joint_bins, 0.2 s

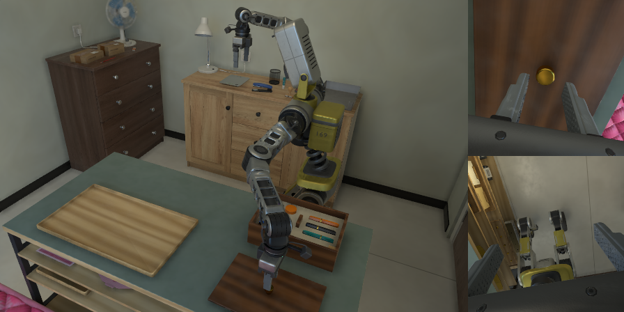R joints 156 15 -126 72 -29 103 -137, 390 -103 1246, 0 0 -100, 0 -100 0, 110. L joints 129 82 64 43 77 85 51, -92 762 902, 1 0 -100, 5 100 0, 41. Torso joints 358. Base. Camera -264 1480 1747, 33 -79 -51, -91 -41 4

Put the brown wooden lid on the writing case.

128 128 128 128 128 128 128 255 130 129 141 130 117 117 128 95 128 128 128 128
